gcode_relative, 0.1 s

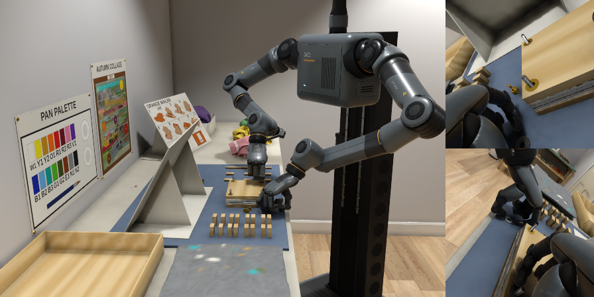R 357 -31 51, 0 0 -100, 64 77 0, 5, tips 17 30 108, 25 58 109, 6 44 65, -13 42 58. L 415 140 8, 1 1 -100, -98 22 0, 15, tips 17 -25 107, 26 -68 108, 6 -44 75, -13 -40 66. Base. Camera 1155 1178 557, -46 -85 -26, -88 48 -2

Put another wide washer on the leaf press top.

T1 G91 G1 X0.0 Y0.0 Z0.0 A0.0 B0.0 C0.0 S0.0
T2 G91 G1 X0.0 Y0.0 Z0.0 A0.0 B0.0 C0.0 S15.9
